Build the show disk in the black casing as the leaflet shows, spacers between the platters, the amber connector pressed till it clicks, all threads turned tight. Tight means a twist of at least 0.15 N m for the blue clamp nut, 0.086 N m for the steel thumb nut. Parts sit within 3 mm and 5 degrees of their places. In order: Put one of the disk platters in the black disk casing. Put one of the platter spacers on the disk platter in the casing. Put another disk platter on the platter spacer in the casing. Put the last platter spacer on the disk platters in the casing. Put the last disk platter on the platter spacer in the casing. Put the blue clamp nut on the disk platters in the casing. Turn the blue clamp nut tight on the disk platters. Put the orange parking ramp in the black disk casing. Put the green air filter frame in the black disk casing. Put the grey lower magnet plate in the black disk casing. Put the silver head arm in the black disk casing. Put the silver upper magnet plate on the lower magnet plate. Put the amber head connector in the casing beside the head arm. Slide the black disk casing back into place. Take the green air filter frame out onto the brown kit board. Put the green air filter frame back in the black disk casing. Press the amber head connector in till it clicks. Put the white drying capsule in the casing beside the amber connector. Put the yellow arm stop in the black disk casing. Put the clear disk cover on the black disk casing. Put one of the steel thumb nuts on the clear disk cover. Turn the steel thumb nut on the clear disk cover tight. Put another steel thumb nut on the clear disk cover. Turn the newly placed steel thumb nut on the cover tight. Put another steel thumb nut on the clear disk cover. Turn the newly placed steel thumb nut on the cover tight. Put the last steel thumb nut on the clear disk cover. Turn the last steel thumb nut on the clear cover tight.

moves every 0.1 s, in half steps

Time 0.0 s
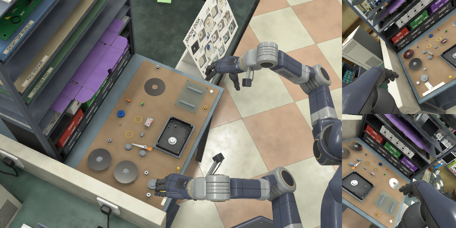C561 R555795446500600500408500539096t515488623i521606624m504606625r487607622l472604602e640792447 L513803346500600500592500461096t515512623i521394624m504394625r487393622l472396602e594798349

R501498497 L501498497
R501494497 L501494497
R501480497e500484500 L501482497e500484500
R503464497e500466500 L501466497e500466500
R502452495e498456501 L502454495e498456501
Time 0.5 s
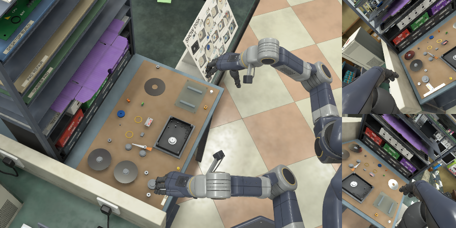C561 R555790446500600500408500539096t515488623i521606624m504606625r487607622l472604602e640788447 L513798346500600500592500461096t515512623i521394624m504394625r487393622l472396602e594794349

R502450495e496456500 L502452495e496456502
R501454497e496458500 L501454497e496458500
R501458497e498460501 L501458497e498460501
R501466497e500466500 L501466497e500466500
R501464497e500468500 L501466497e500466500
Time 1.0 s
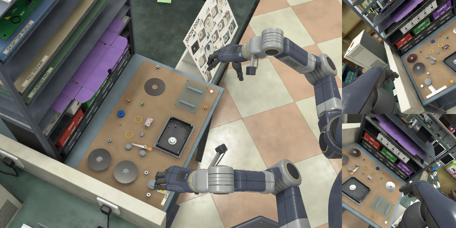C561 R555779446500600500408500539096t515488623i521606624m504606625r487607622l472604602e639776447 L513787346500600500592500461096t515512623i521394624m504394625r487393622l472396602e593783349

R501462497e497466499 L503464497e499466498
R502468495e502468499 L502468495e501466497
R502482495e504480498 L500482496e504478498
L501494497
hold
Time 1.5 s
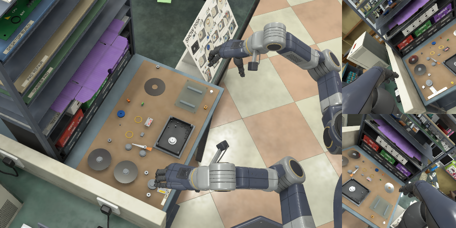C561 R555773446500600500408500539096t515488623i521606624m504606625r487607622l472604602e640770447 L513781346500600500592500461096t515512623i521394624m504394625r487393622l472396602e594776349

hold
hold
hold
B503498500
B510493499
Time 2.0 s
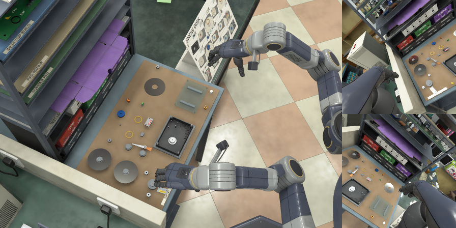C561 R555773446500600500408500539096t515488623i521606624m504606625r487607622l472604602e639770447 L513781346500600500592500461096t515512623i521394624m504394625r487393622l472396602e594776350

B519486498
B528479498
B536473497
B542469496
B547466496
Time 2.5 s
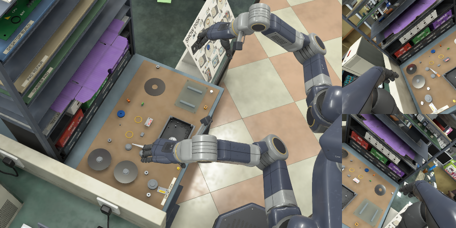C561 R545773468500600500409500540096t515488623i521606624m504606625r487607622l472604602e630770465 L501781368500600500591500460096t515512623i521394624m504394625r487393622l472396602e584776368

B550463496
B551462495
B551462495
B549464496
B544467496
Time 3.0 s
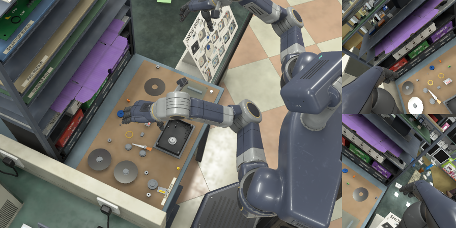C561 R531773496500600500409500542096t515488623i521606624m504606625r487607622l472604602e616770495 L486781398500600500591500458096t515512623i521394624m504394625r487393622l472396602e567776398

B538472497
B532477497
B524483498
B514490499
hold
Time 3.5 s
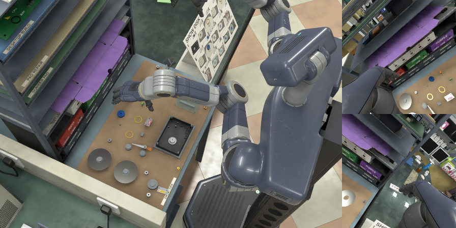C561 R523774515500600499410501543096t515488623i521606624m504606625r487607622l472604602e608770512 L477781416500600499590500457096t515512623i521394624m504394625r487393622l472396602e558776416

hold
hold
hold
hold
hold
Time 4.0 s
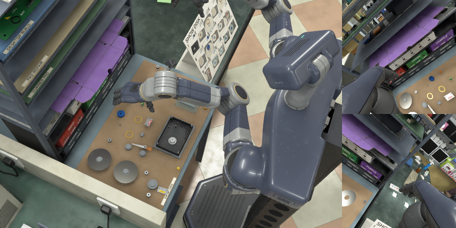C561 R523773514500600500410500543096t515488623i521606624m504606625r487607622l472604602e608770512 L478781415500600500590500457096t515512623i521394624m504394625r487393622l472396602e558776416

hold
hold
hold
hold
R503512479500490500500
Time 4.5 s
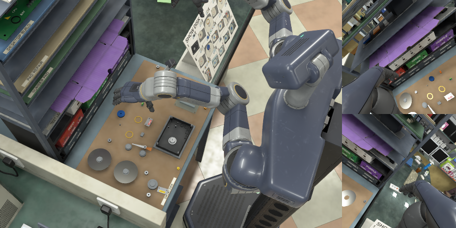C561 R523773513500600500409500542096t515488623i521606624m504606625r487607622l472604602e608770512 L478781415500600500590500457096t515512623i521394624m504394625r487393622l472396602e558776416

R506530460500478500500
R510548440500468500500
R513560423500458500500
R516566411500452500500
R516568407500452500500e517562475
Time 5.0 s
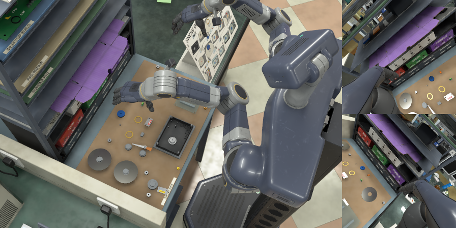C561 R526789494500600500400500506096t515488623i521606624m504606625r487607622l472604602e611784508 L478781415500600500590500457096t515512623i521394624m504394625r487393622l472396602e558776416

R515570407500452500500e516558473
R514570410500452500500e513558470
R514566416500454500500e508554470
R513558423500458500500e504546472
R510544440500468500500
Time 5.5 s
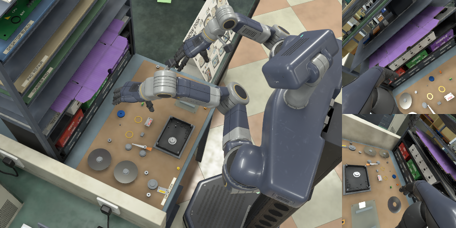C561 R530806474500600501406500467096t515488623i521606624m504606625r487607622l472604602e614799500 L478781415500600500590500457096t515512623i521394624m504394625r487393622l472396602e558776416

R508528461500480500500
R504514480498490501500
R501502493
hold
R501498497
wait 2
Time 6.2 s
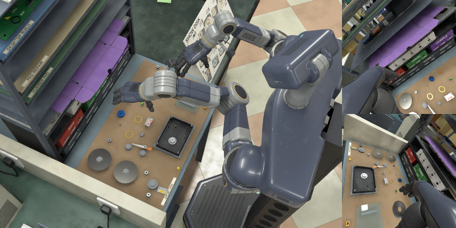C561 R530810469500600500409500458096t515488623i521606624m504606625r487607622l472604602e615802497 L478781415500600500590500457096t515512623i521394624m504394625r487393622l472396602e558776416

R502498495
hold
hold
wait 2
L499494498503500501500
L494486501506498504500e491502500
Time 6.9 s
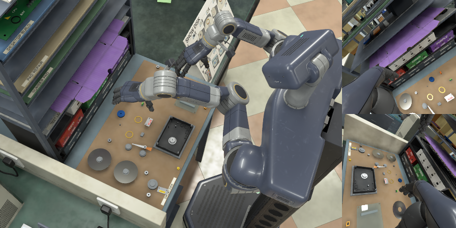C561 R530810468500600500409500458096t515488623i521606624m504606625r487607622l472604602e614802497 L477780416499600501591501457096t515512623i521394624m504394625r487393622l472396602e558776416

L490478502510498507500e484506499
L486470504512498508500e479508498
L484460508516498510500e472508497
L482450508519498513500e465508496
L483442510522500514500e460510494
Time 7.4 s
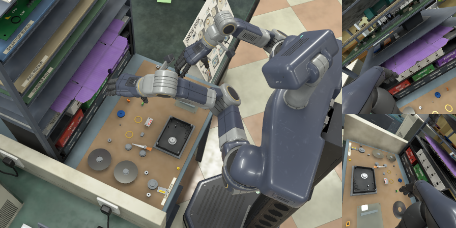C561 R530810468500600500409500458096t515488623i521606624m504606625r487607622l472604602e614802498 L472769419489598515590516460096t515512623i521394624m504394625r487393622l472396602e552777415

L486434513523500516500e454512491
L489430514524502520500e452514487
L494426516524506520500e447514485
L502424519524510520500e441514481
L510426522523512520500e438516476
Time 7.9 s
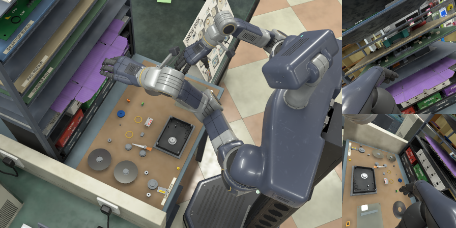C561 R530810468500600500409500458096t515488623i521606624m504606625r487607622l472604602e615802497 L470749425473589537583540462096t515512623i521394624m504394625r487393622l472396602e537781411

L518432525517516518500e436516472
L528442527515520517500e433514465
L534454526510522517500e432516459
L536466521504522518500e426516450
L524476509497520521500e421514439
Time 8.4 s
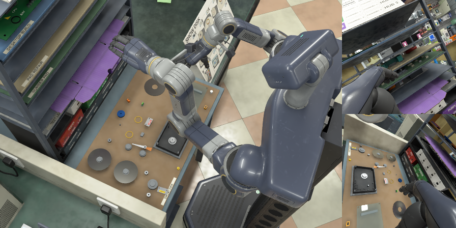C561 R531810468500600500409500458096t515488623i521606624m504606625r487607622l472604602e615802497 L477736433466581549566557451096t515512623i521394624m504394625r487393622l472396602e519785401

L505484491490516527500e418510428
L488490479486512531500e425508422
L480498472482510533500e430508415
L479506470479510532500e435508407
R503498497 L480520472476510529500e446508402
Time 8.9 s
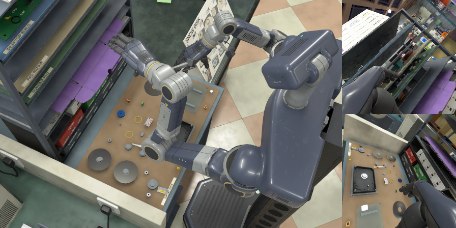C561 R530810468500600500409500458096t515488623i521606624m504606625r487607622l472604602e615802497 L473736428448576539542563435096t515512623i521394624m504394625r487393622l472396602e499787379

L482534471473510523500e455506397
L484546470473510517500e461506392
L484558465472510511500e471506390
L485568463470512507500e482504389
L488576459470512501500e492504391
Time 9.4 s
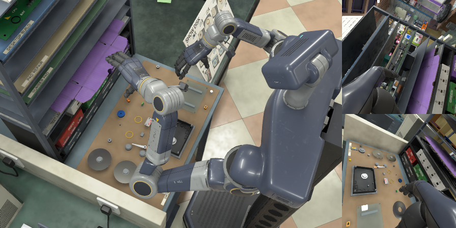C561 R531810468500600500409500458096t515488623i521606624m504606625r487607622l472604602e615802497 L468749420441577525528548417096t515512623i521394624m504394625r487393622l472396602e489788349

L492582453472510496500e502502394
L496586449473510490500e511502396
L502588446475510485500e517502399
L507588444478508481500e524502405
L511586442482506480500e530500413
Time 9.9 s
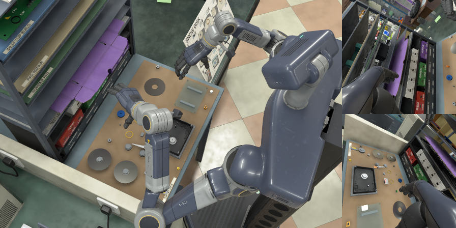C561 R531810468500600500409500458096t515488623i521606624m504606625r487607622l472604602e615802497 L468776404453588508523521405096t515512623i521394624m504394625r487393622l472396602e493788321

L518582443485506476500e535500418
L523576445486504475500e536500426
L526568446489504476500e540498433
L529562449493502475500e541498441
L532556454495500474500e540500448
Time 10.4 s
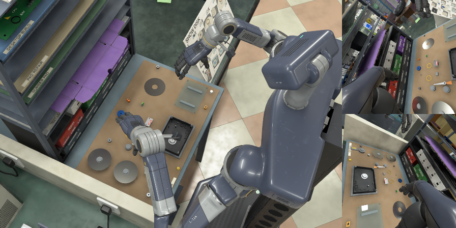C561 R531810468500600500409500458096t515488623i521606624m504606625r487607622l472604602e615802497 L476797389474597500523506403096t515512623i521394624m504394625r487393622l472396602e504789301

L532548459495500476500e537498452
L532540463499500478500e536498459
L531534468500500480500e535500466
L528528474501498482500e529500473
L526524479501498484500e526498479
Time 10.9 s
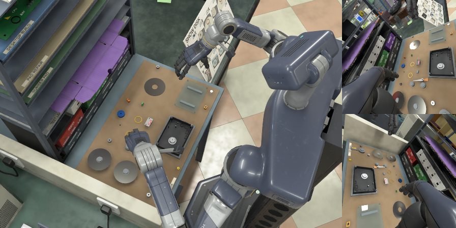C561 R531810468500600500409500458096t515488623i521606624m504606625r487607622l472604602e615802497 L484807381493600499525501403096t515512623i521394624m504394625r487393622l472396602e514789290

L521518484500498487500e520498482
L516512488500498491500e515498489
L514508491502500495500e511500495
L508504494501500497500
hold
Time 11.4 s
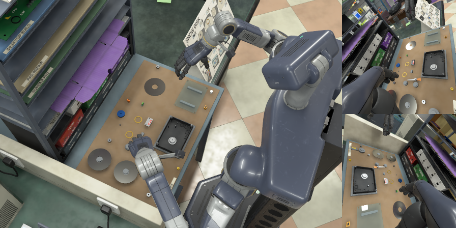C561 R530810468500600500409500458096t515488623i521606624m504606625r487607622l472604602e615802497 L487810378500600500525500403096t515512623i521394624m504394625r487393622l472396602e519789286

hold
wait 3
L504498498
hold
hold
L500502500500498500500
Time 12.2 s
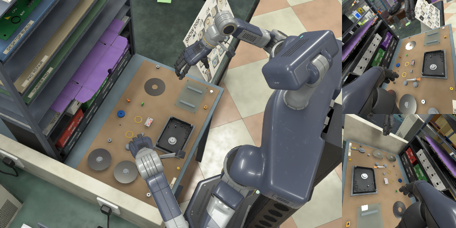C561 R531810468500600500409500458096t515488623i521606624m504606625r487607622l472604602e615802497 L488810378500600500526500403096t515512623i521394624m504394625r487393622l472396602e519789286

L491516504500490500500
L481536507500478500500
L467560509500464500500
L456578509500454500500
L450588512500450500500
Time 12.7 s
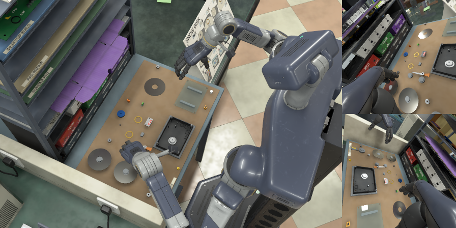C561 R530810468500600500409500458096t515488623i521606624m504606625r487607622l472604602e615802497 L479825380501600500553499415096t515512623i521394624m504394625r487393622l472396602e521796289

L449592515501448502500e511550533
L449590515499448503500
L452584511499452503500
L465570510501462502500
L478558506501474502500
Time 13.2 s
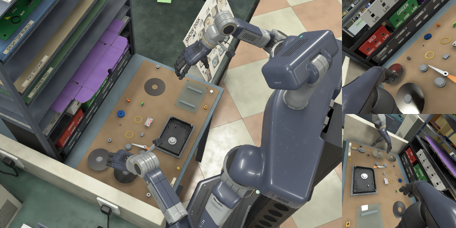C561 R530810468500600500409500458096t515488623i521606624m504606625r487607622l472604602e614802498 L467848384501600500583499445096t515512623i521394624m504394625r487393622l472396602e524809300

L489546501499486503500
L497536499
L501520497
L502506499
hold
hold
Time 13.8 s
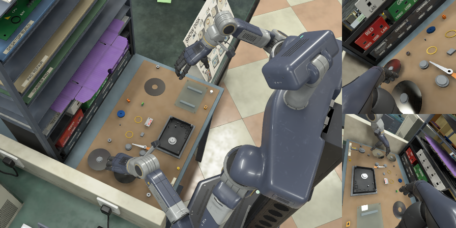C561 R531810468500600500409500458096t515488623i521606624m504606625r487607622l472604602e615802497 L466854384500600500585500448096t515512623i521394624m504394625r487393622l472396602e527813302

L501512497
L501526497
L501528497e505504502
L502520499e503500501
L499510498e501500502
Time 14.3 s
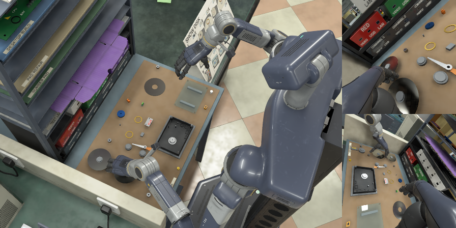C561 R531810468500600500409500458096t515488623i521606624m504606625r487607622l472604602e615802497 L465860384500600500585500448096t515512623i521394624m504394625r487393622l472396602e528814303

Le500502500
hold
hold
hold
Lt500496501i500505501m500505500r500505500l500503502
hold
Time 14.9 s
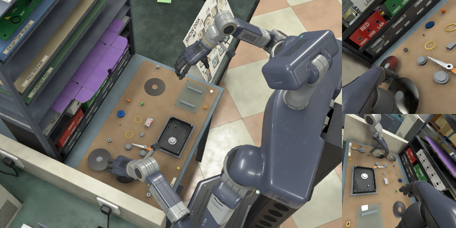C561 R530810468500600500409500458096t515488623i521606624m504606625r487607622l472604602e615802497 L465860384500600500585500448096t515511623i521396625m504395625r488394622l472396603e528814303

Li500506501m500505500r500505500l500503502
Lt500493500i500506500m500505500r500505500l500504502
Lm500505500r500505500
Lt500499500i500499500m500505500r500505500l500503501
Lt500496501i500502501m500501500r500506500l500503501
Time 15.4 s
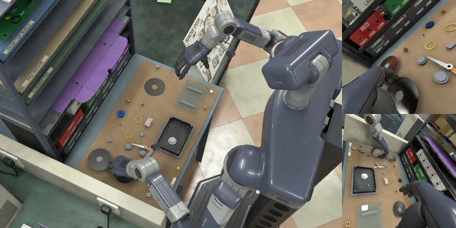C561 R530810468500600500409500458096t515488623i521606624m504606625r487607622l472604602e615802497 L465860384500600500585500448090t515506624i521401625m504402625r488403622l472402606e528814303

Lt500492501i500506501l500504502
Li500505500
Lr500501500
Lm500501500
hold
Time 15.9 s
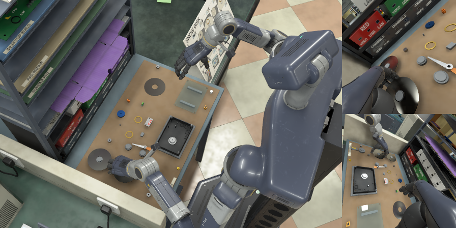C561 R531810468500600500409500458096t515488623i521606624m504606625r487607622l472604602e615802497 L465860384500600500585500448088t516505624i521401625m504402625r488406621l472406607e528814303

hold
L502494499
L502488499
L502482499
L504476500
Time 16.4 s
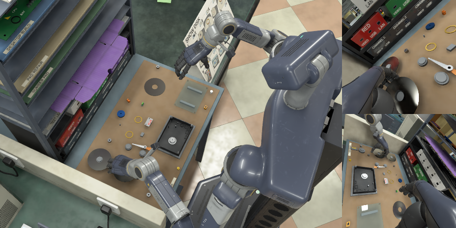C561 R530810468500600500409500458096t515488623i521606624m504606625r487607622l472604602e615802497 L465858384500600500585500448088t515505624i521401624m504402625r488406621l472406608e528814303

L512462508500510500500
L525450517497522499500
L542462529495538498500
L559484541495554498500e461464492
L566496547495562498500
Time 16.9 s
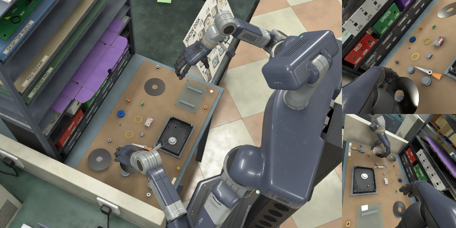C561 R531810468500600500409500458096t515488623i521606624m504606625r487607622l472604602e615802497 L472849389501600497572498430088t515505624i521401624m504402625r487406621l472406608e521808300

L568498548494562496500
L568498548494562496500
L566498549495562498500t499494501i499505501
L568500548495560498500
L567500546494560496500
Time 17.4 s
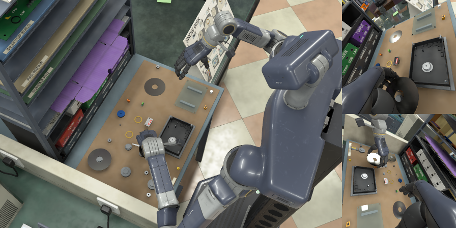C561 R530810468500600500409500458096t515488623i521606624m504606625r487607622l472604602e615802497 L492849404498600490514491401088t515505624i521401625m504402625r487406621l472406608e508800306

L567498546494560496500e446474556
L566498547495560498500
L562504544495558498500
L558508539495552498500
L540520525497536497500
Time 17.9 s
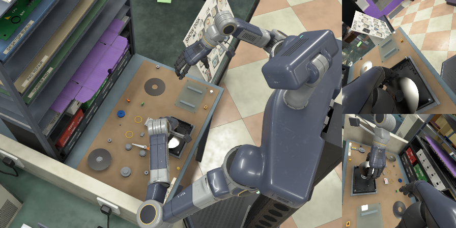C561 R530810468500600500409500458096t515488623i521606624m504606625r487607622l472604602e615802497 L509850416494599486460485410088t515505624i521401625m504402625r487406621l472406608e496795324

L520528510499516498500
L509520500500504500500
hold
hold
L500498500502500499500t501494501
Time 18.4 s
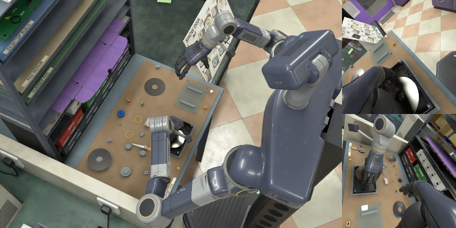C561 R531810468500600500409500458096t515488623i521606624m504606625r487607622l472604602e615802497 L512854418493599485453484413088t515505624i521401625m504402625r487406621l472406608e496797327

hold
hold
L501504497495498494500
L499508498488498488500
L498508501491498489500
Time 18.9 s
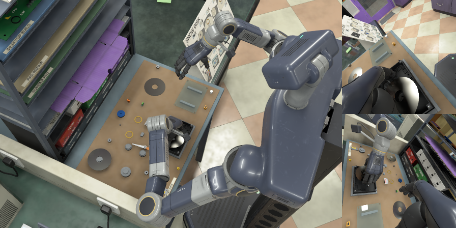C561 R531810468500600500409500458096t515488623i521606624m504606625r487607622l472604602e615802497 L512855418498598482453483413088t515505624i521401625m504402625r487406621l472406608e495797329

L498508501496498495500
hold
hold
L503502497500500500500
L501504497
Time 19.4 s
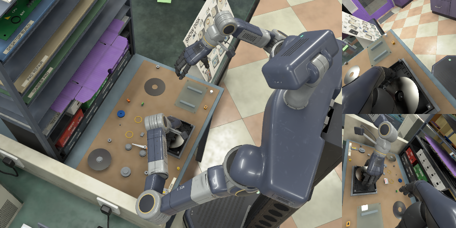C561 R531810468500600500409500458096t515488623i521606624m504606625r487607622l472604602e615802497 L512857418501598480453482413088t515505624i521401625m504403625r487406621l472406608e495797330

L501504497
L501504497
hold
hold
L501496497
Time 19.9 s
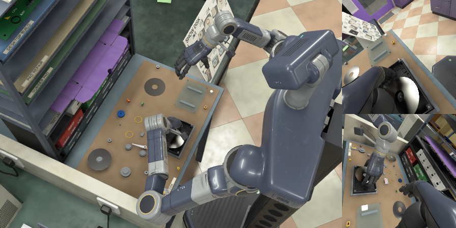C561 R531810468500600500409500458096t515488623i521606624m504606625r487607622l472604602e615802497 L512857418501598480453483413088t515505624i521401625m504403625r488407621l472406608e496798330

L501490497e491488504
L502490499
L502494499
hold
hold
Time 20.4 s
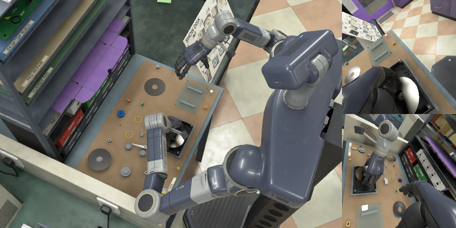C561 R531810468500600500409500458096t515488623i521606624m504606625r487607622l472604602e615802498 L512855418501598480453482413088t515505624i521401625m504402625r488407621l472406608e494796330

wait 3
L499500498
hold
L501498497
hold
hold
L503502497498500496500
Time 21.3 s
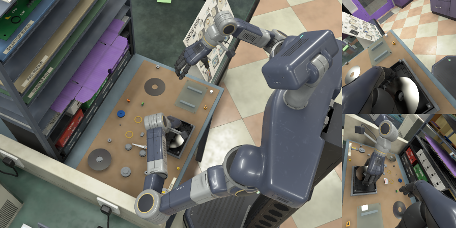C561 R531810468500600500409500458096t515488623i521606624m504606625r487607622l472604602e615802498 L511855418501598480453482413088t515505624i521401625m504402625r488407621l472406608e494796330

L503506497497500495500
hold
L501500497499498498500
L501500497
L501504497500500500500
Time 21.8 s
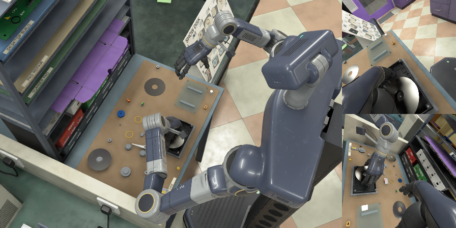C561 R531810468500600500409500458096t515488623i521606624m504606625r487607622l472604602e615802498 L512856417504597478453482413088t515505624i521401625m504402625r488407621l472406608e495797330

L502504499
L501504497
L501504497
hold
hold
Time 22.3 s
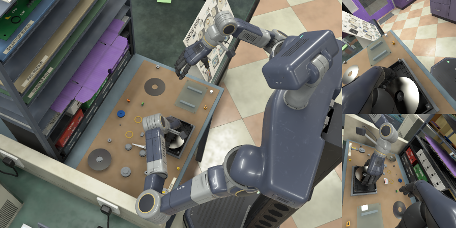C561 R531810468500600500409500458096t515488623i521606624m504606625r487607622l472604602e615802497 L512857418504598479453483413088t515505624i521401625m504403625r488407621l472406608e495797330

Lt500497501i500503501
Lt500499500i500500501
Lt500501500i500498500m500498500r500498500l500499499
Lt500503500i500497500m500497500r500497500l500497499
Lt500504500i500496499m500495500r500495500l500496498
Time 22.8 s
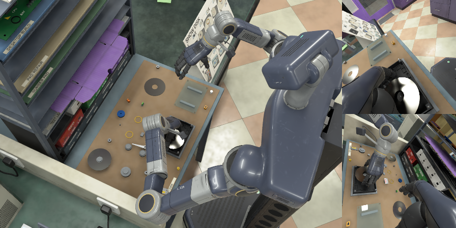C561 R531810468500600500409500458096t515488623i521606624m504606625r487607622l472604602e615802497 L512857418504598479453483413091t515507623i521399625m504403625r487405622l472407608e495797330

Lt500506499i500496499m500491500r500492500l500493497
Lt500503500i500497500m500490501r500492500l500493497
Lt500501500i500499500m499489500r500494500l500493497
Lm499490500r500497500l500495498
Lt500498501m499490500
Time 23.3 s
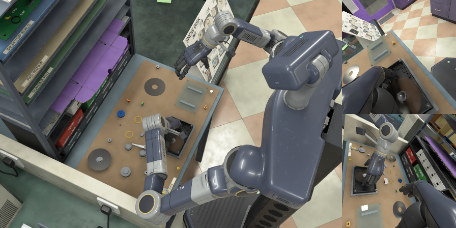C561 R531810468500600500409500458096t515488623i521606624m504606625r487607622l472604602e615802497 L511857417504598479453483413096t515512623i521395624m504398625r487396622l472399604e495797330

L504502498m499491500
L504494498
L502484499
L502470499m500501500
L502464499m500505500
